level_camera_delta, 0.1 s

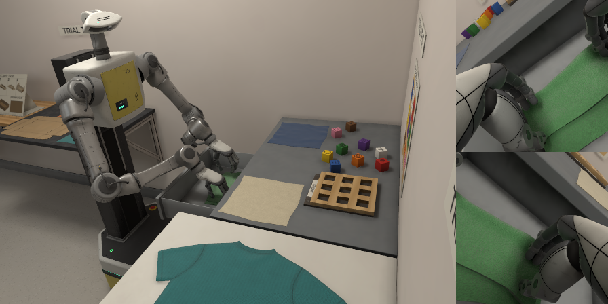R -136 855 1213, 1 100 -1, 95 -2 -33, 32, tips 15 26 134, 25 75 135, 7 75 136, -11 75 131. L -98 827 1386, 4 100 -2, -92 5 39, 44, tips 14 -21 134, 25 -81 135, 6 -81 135, -11 -81 132. Base. Camera 1528, -5 47 88, 99 11 0

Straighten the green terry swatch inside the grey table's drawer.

R500501500500500500501t500500500i500500500m500500500r500500500 L504494510500504499501t500500500i500499500m500499500r500500500 B500500500
